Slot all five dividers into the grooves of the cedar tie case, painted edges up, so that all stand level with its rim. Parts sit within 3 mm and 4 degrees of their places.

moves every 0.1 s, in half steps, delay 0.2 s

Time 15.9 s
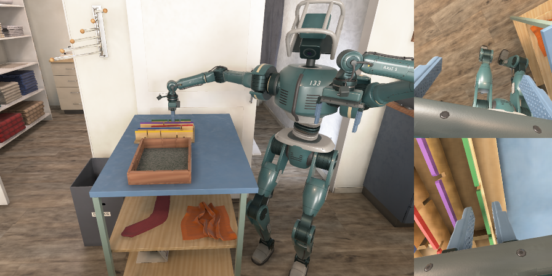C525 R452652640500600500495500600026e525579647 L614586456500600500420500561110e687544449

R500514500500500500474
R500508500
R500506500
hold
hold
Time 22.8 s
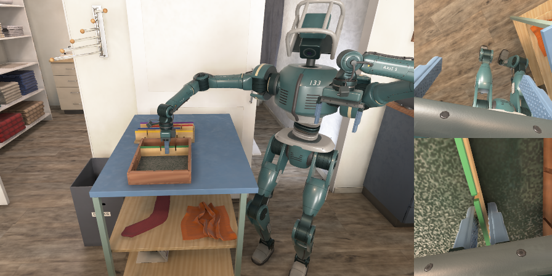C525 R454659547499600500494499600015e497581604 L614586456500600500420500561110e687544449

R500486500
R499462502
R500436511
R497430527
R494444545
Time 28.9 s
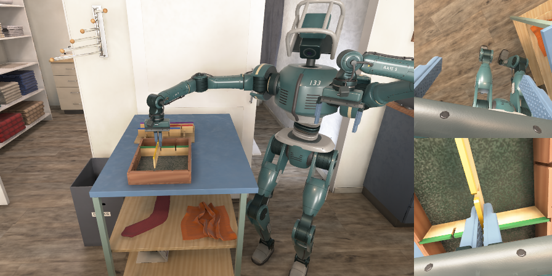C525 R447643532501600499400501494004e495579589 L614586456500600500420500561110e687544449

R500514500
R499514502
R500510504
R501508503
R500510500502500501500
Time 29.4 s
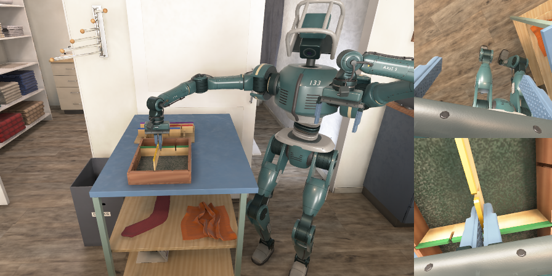C525 R447646532501600499400501494004e495580589 L614586456500600500420500561110e687544449

R499514497504500500500
R501518498504500500500
R501522498
R501526498
R501530498
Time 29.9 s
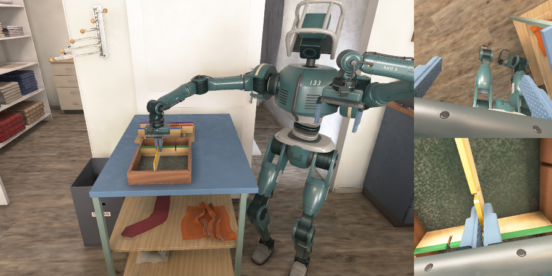C525 R447650532501600501400501494004e495581588 L614586456500600500420500561110e687544449

R500528500
R500524500
R500518500
R500512500
R500506500
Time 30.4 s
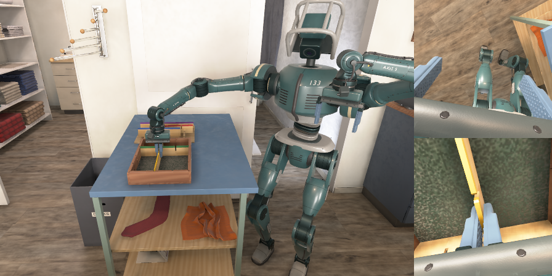C525 R447658532500600501400501494004e495584586 L614586456500600500420500561110e687544449

R500504500
hold
hold
R500500500
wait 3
R500500500500500500511
hold
hold
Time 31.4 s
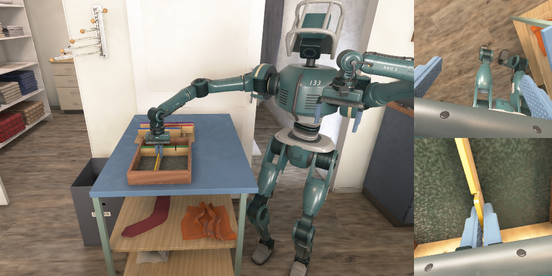C525 R447658532500600501400500494004e495585586 L614586456500600500420500561110e687544449

hold
R500498500500500500511
R500490500
R501472503
R501444509500504500500
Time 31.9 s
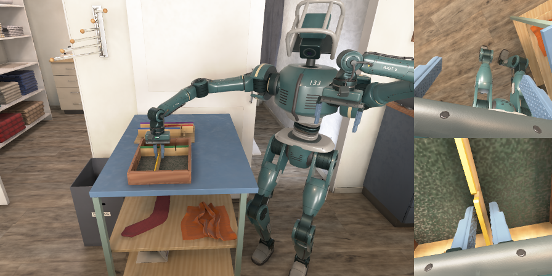C525 R447658532500600501400501494024e495585586 L614586456500600500420500561110e687544449

R502428520500510500500
R505434539500520500500
R505454561500530500500
R506480580500540500500
R509496593501548498500
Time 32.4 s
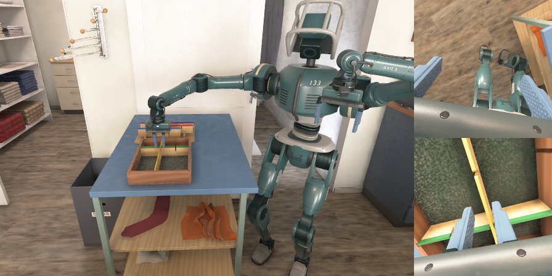C525 R448644537500600501400500502026e495579593 L614586456500600500420500561110e687544449

R511502598499552497500
R510502600498552499500
R510500602500552500500
R509500599500550500500
R509502599501550498500
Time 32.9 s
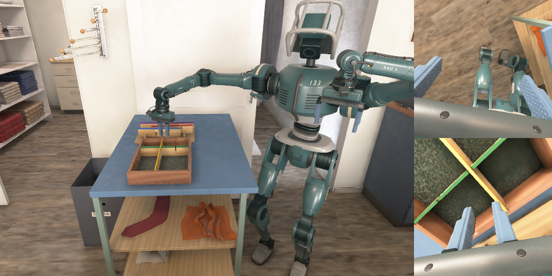C525 R450642562501600500411500546026e501578616 L614586456500600500420500561110e687544449

R510502600501552498500
R510500600500552500500
R511500598500550500500
R509502599500550500500e543498548
R508502594500550500500e541500543
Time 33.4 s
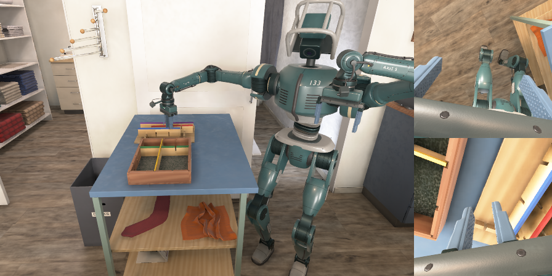C525 R453641590500600500444500583026e512576634 L614586456500600500420500561110e687544449

R508504586500544500500e536498534
R506508570500536500500e527498524
R504516547501524498500
R502520527501514498500
R502514512
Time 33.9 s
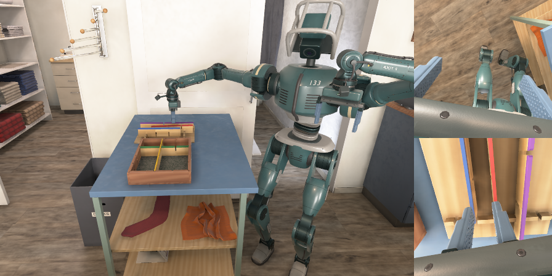C525 R456642614500600500484500599026e523575645 L614586456500600500420500561110e687544449

R501508503
hold
hold
R500500500
hold
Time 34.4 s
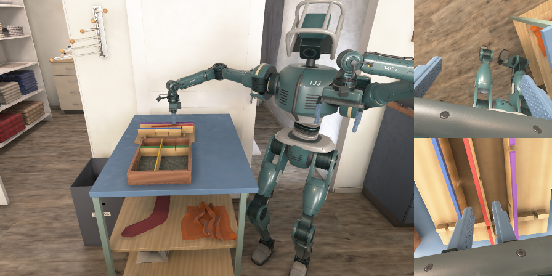C525 R456646618501600500490500599026e523575646 L614586456500600500420500561110e687544449

R500502500
R500510500
R502520501
R503532499
R501538498
R501536498
R500528500
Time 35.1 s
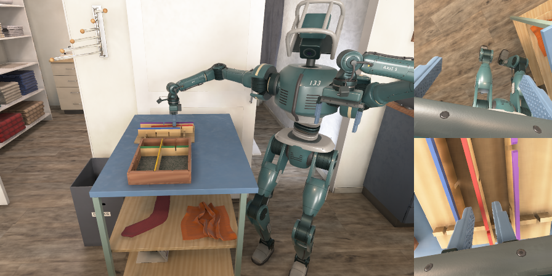C525 R456650618500600500490500599026e523575645 L614586456500600500420500561110e687544449

R500520500
R500512500499500502474
R500508500
R500504500
R500502500
